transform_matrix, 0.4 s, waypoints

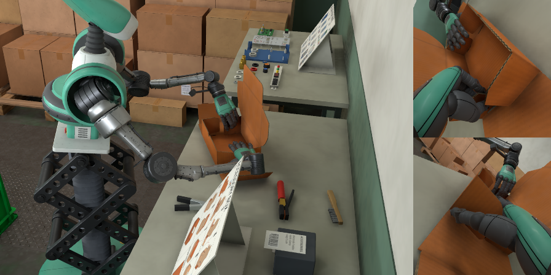R 539 -116 3, 6 43 -90, -10 90 42, 81, tips 85 51 96, 26 142 98, 5 153 102, -18 145 97, -46 123 84. L 549 149 40, 32 1 -95, -5 100 -1, 0, tips 15 -41 123, 21 -53 125, 2 -51 124, -12 -50 121, -27 -49 109. Base. Camera 157 -1586 993, 15 86 -49, 99 -16 2
right matrix: -0.993 -0.102 0.057 0.539 -0.068 0.900 0.430 -0.116 -0.095 0.423 -0.901 0.003; gripper: 0.081; thumb: 0.085 0.051 0.096; index: 0.026 0.142 0.098; middle: 0.005 0.153 0.102; ring: -0.018 0.145 0.097; little: -0.046 0.123 0.084
left matrix: -0.944 -0.052 0.325 0.549 -0.052 0.999 0.011 0.149 -0.325 -0.006 -0.946 0.040; gripper: 0.000; thumb: 0.015 -0.041 0.123; index: 0.021 -0.053 0.125; middle: 0.002 -0.051 0.124; ring: -0.012 -0.050 0.121; little: -0.027 -0.049 0.109
base: 0.000 0.000 0.000

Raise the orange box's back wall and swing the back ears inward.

right matrix: -0.992 -0.107 0.070 0.540 -0.067 0.903 0.424 -0.115 -0.109 0.416 -0.903 -0.009; gripper: 0.074; thumb: 0.082 0.057 0.097; index: 0.026 0.138 0.102; ring: -0.017 0.144 0.098; little: -0.044 0.118 0.091
left matrix: -0.950 -0.055 0.307 0.549 -0.052 0.999 0.015 0.151 -0.307 -0.001 -0.952 0.029; thumb: 0.020 -0.075 0.103; index: 0.019 -0.031 0.114; middle: 0.005 -0.041 0.119; ring: -0.011 -0.046 0.119; little: -0.027 -0.048 0.109
